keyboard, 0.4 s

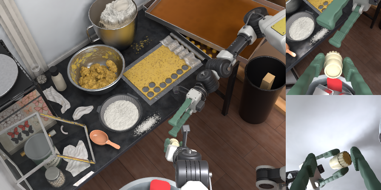R 15 1217 623, -58 -1 -81, -1 100 -1, 71. L 14 1221 552, -15 77 62, 94 30 -14, 37. Camera 2186, -7 84 53, 100 8 0

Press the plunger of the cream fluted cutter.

R> d26 f9 s23 k1 j1 L> d3 f2 s11 k27 e14 l1 x6
